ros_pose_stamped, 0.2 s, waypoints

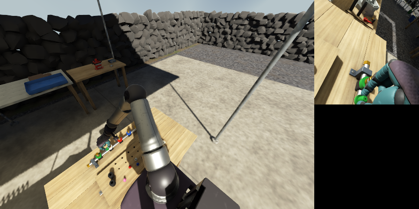R 524 97 108, 0 0 -100, 15 99 0, 2, tips 15 34 124, 16 57 125, 7 45 62, -10 43 56, -22 42 51. Base. Camera 1 93 887, 51 -53 -68, -72 -69 0
pose: {position: {x: 0.5236, y: 0.0966, z: 0.1083}, orientation: {x: -0.074, y: -0.997, z: -0.001, w: 0.001}}
gripper: {position: 0.0016}
thumb: {thumb_x: 0.0153, thumb_y: 0.0345, thumb_z: 0.1245}
index: {index_x: 0.0163, index_y: 0.0567, index_z: 0.1252}
middle: {middle_x: 0.0066, middle_y: 0.0454, middle_z: 0.0625}
ring: {ring_x: -0.0098, ring_y: 0.0431, ring_z: 0.0556}
little: {little_x: -0.0220, little_y: 0.0416, little_z: 0.0507}
base: {forward: 0.0000, left: 0.0000, turn_left: 0.000}

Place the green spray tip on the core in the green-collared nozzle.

pose: {position: {x: 0.5524, y: 0.1484, z: 0.1116}, orientation: {x: -0.037, y: -0.999, z: -0.001, w: 0.002}}
gripper: {position: 0.0000}
thumb: {thumb_x: 0.0170, thumb_y: 0.0461, thumb_z: 0.1212}
index: {index_x: 0.0178, index_y: 0.0464, index_z: 0.1217}
middle: {middle_x: 0.0066, middle_y: 0.0455, middle_z: 0.0624}
ring: {ring_x: -0.0099, ring_y: 0.0425, ring_z: 0.0557}
little: {little_x: -0.0215, little_y: 0.0412, little_z: 0.0516}
base: {forward: -0.0002, left: 0.0002, turn_left: 0.000}
